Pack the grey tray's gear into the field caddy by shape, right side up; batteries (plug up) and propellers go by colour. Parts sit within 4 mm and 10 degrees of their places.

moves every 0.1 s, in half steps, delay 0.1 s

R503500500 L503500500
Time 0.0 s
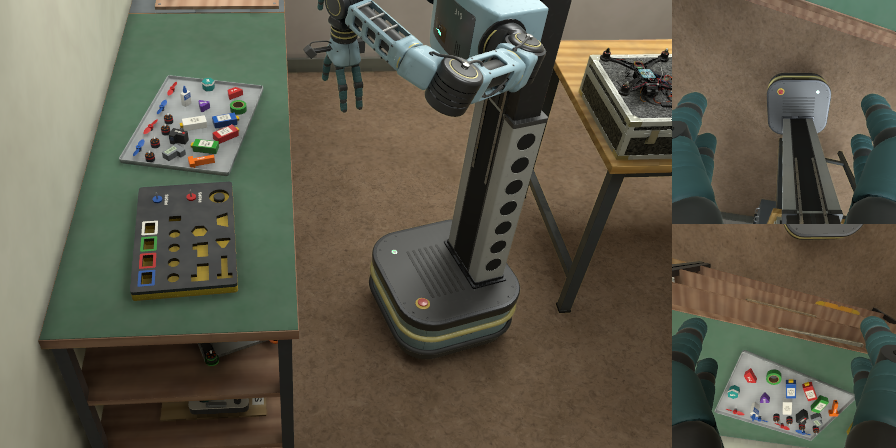C544 R507726684500600500533500405112t519434631i519566631m481566631r481434631e544654750 L511728602500600500468500595112t519566631i519434631m481434631r481566631e565690551

R503494500 L503494500
R503480500e499482498 L503480500e498482501
R503460500e499464498 L503460500e498464501
R503442500e499448498 L503442500e498446501
R503432500e499440498 L503432500e498440501
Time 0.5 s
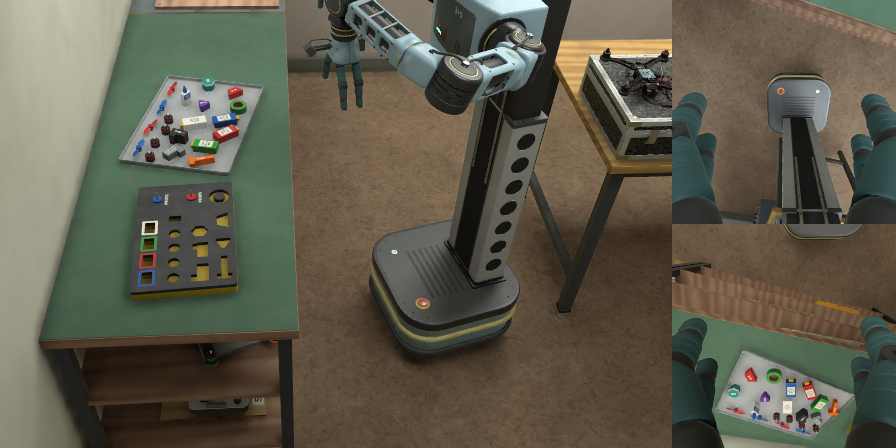C544 R507723684500600500533500405112t519434631i519566631m481566631r481434631e544653750 L511726602500600500467500595112t519566631i519434631m481434631r481566631e565689551

R503430500e500438497 L503430500e498436501
R502434499e498438497 L502434499e498438501
R502444499e495440496 L502444499e500442500
R502462499e493450497 L502462499e499454498
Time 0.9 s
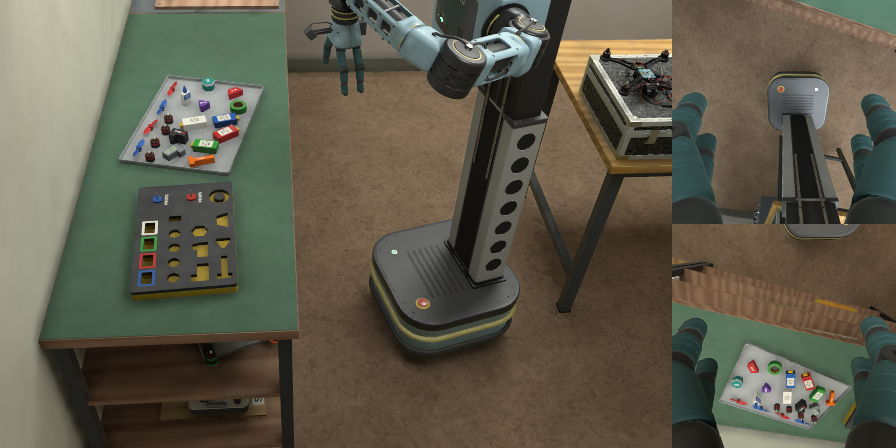C544 R507713685500600500533500405112t519434631i519566631m481566631r481434631e544643750 L511715602500600500467500595112t519566631i519434631m481434631r481566631e565679551

hold
hold
R503496500
hold
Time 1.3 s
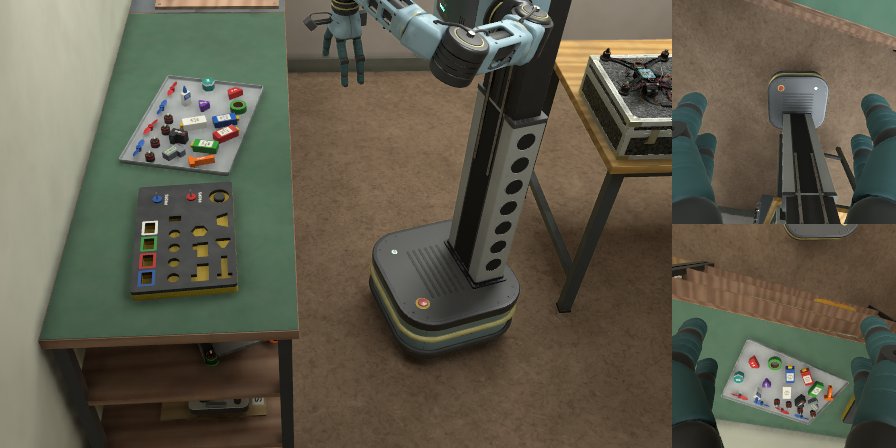C544 R507709684500600500533500405112t519434631i519566631m481566631r481434631e544637750 L511711602500600500468500595112t519566631i519434631m481434631r481566631e565674551

hold
hold
L506498498
L521498485500494500500
L543500467500486500500
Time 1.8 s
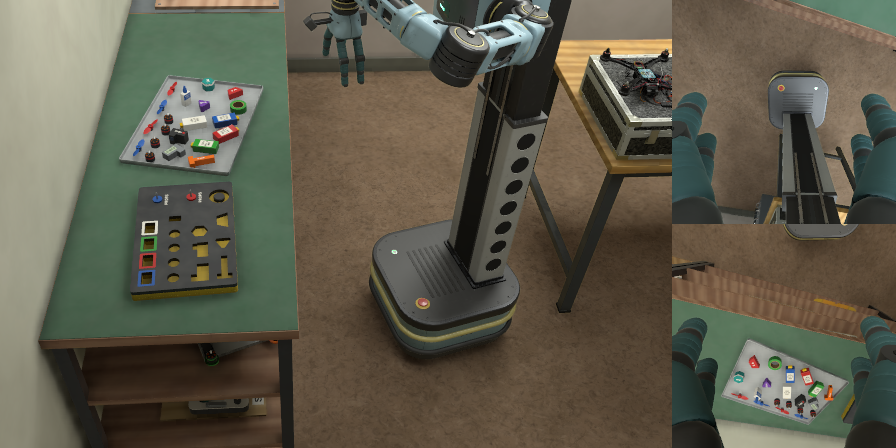C544 R507709684500600500533500405112t519434631i519566631m481566631r481434631e544637750 L511711602500600500467500595112t519566631i519434631m481434631r481566631e565673551

L571500445500474500500
L597500425500466500500
L613500411500460500500
L623502404500458500500
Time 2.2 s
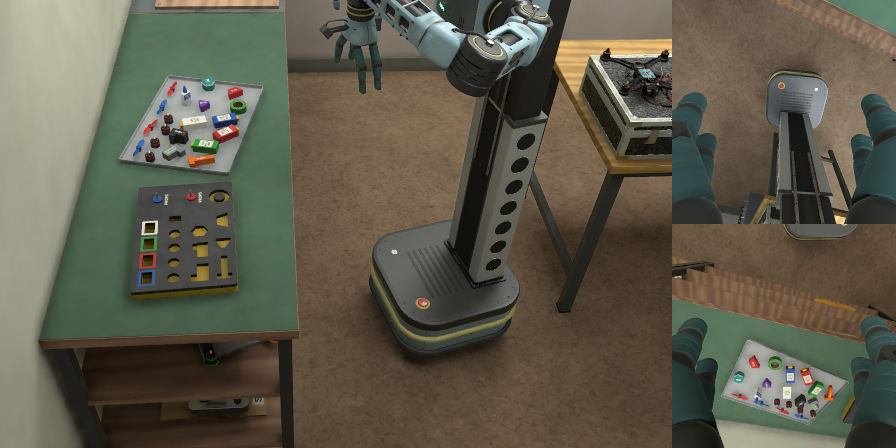C544 R507709684500600500533500405112t519434631i519566631m481566631r481434631e544637750 L521711594500600500456500590112t519566631i519434631m481434631r481566631e573675544

L627504402499456498500
L629504402500456497500
L629502402500454497500
L631502401500454497500
